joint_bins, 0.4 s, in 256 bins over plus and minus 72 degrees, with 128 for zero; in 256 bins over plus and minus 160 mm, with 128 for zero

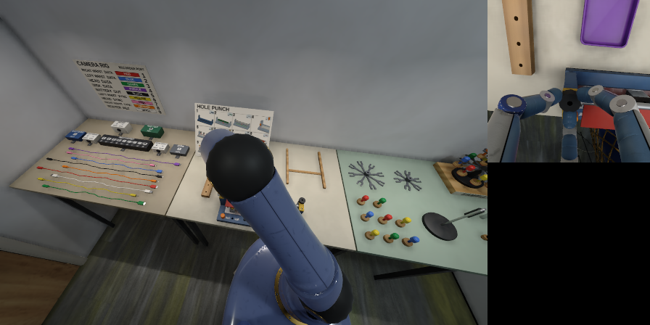R joints -68 35 -27 109 25 39 141, 374 325 120, 3 3 -100, -43 -90 -4, 20, tips 0 -17 146, 16 10 147, -15 10 146. Torso joints 572. Base. Camera 14 164 790, 61 11 -79, 18 -98 0

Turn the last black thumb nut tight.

128 128 129 127 126 129 125 43 128 118 131 142 135 135 116 136 134 128 128 128 128
